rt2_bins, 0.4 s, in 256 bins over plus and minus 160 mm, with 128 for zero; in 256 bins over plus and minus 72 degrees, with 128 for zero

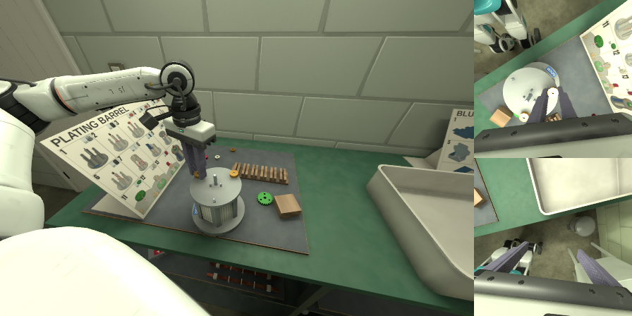R 383 -348 289, 0 0 -100, 0 -100 0, 128. L 375 331 163, 0 0 -100, 0 100 0, 26. Head 32 38. Camera 143 46 490, 67 42 -62, 53 -85 0

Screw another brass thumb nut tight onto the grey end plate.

0 128 128 128 128 128 128 0 128 128 128 128 128 47 224 128 128
